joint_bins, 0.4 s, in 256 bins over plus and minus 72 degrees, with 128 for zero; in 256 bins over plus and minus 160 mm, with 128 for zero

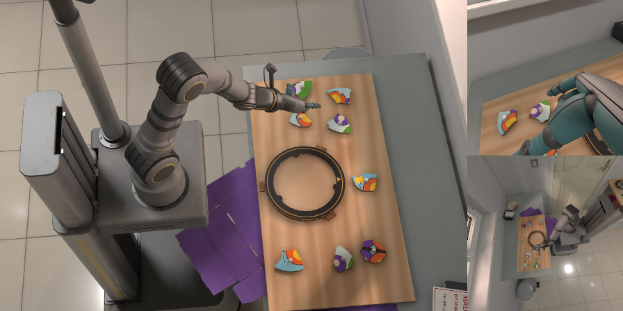R joints -32 19 3 134 43 -30 48, 460 228 937, 41 66 -63, 76 -63 -16, 61, tips 13 -11 103, 13 89 104, 5 37 62. Torso joints 567. Base. Camera 247 -712 2503, 0 44 -90, 100 -7 -3

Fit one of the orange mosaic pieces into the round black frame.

117 133 122 132 129 115 127 193 128 128 128 128 128 128 128 128 128 127 128 128 128
